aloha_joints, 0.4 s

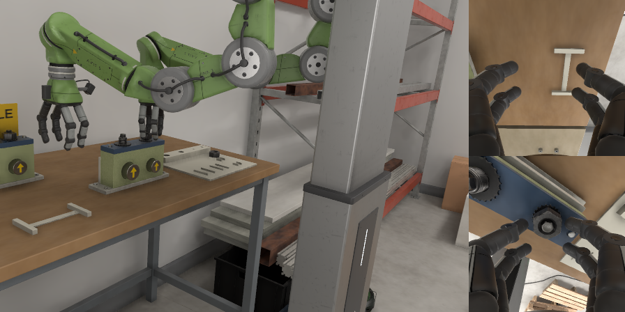R joints -30 5 61 38 131 134 -143, 497 46 143, -2 -1 -100, 56 -83 0, 44, tips 18 -30 146, 18 30 146, -18 29 146, -18 -29 147. L joints 21 -5 58 61 115 154 95, 487 352 164, -1 0 -100, -100 -1 1, 70, tips 18 43 146, 18 -43 146, -18 -43 146, -18 43 147. Torso joints 832. Base. Camera -428 957 426, 54 -80 -25, -81 -58 9
[0.362, -0.088, 1.021, 1.070, 2.007, 2.682, 1.657, 0.55, 0.018, 0.043, 0.146, 0.018, -0.043, 0.146, -0.018, -0.043, 0.146, -0.018, 0.043, 0.147, -0.530, 0.082, 1.068, 0.665, 2.280, 2.332, -2.500, 0.35, 0.018, -0.030, 0.146, 0.018, 0.030, 0.146, -0.018, 0.029, 0.146, -0.018, -0.029, 0.147, 0.832, 0.000, 0.000, 0.000]

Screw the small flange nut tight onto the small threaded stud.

[0.363, -0.088, 1.021, 1.070, 2.008, 2.682, 1.657, 0.55, 0.018, 0.043, 0.146, 0.018, -0.043, 0.146, -0.018, -0.043, 0.146, -0.018, 0.044, 0.147, -0.523, 0.077, 1.118, 0.600, 2.294, 2.294, -2.836, 0.35, 0.018, -0.030, 0.146, 0.018, 0.030, 0.146, -0.018, 0.029, 0.146, -0.018, -0.029, 0.146, 0.832, 0.000, 0.000, 0.000]
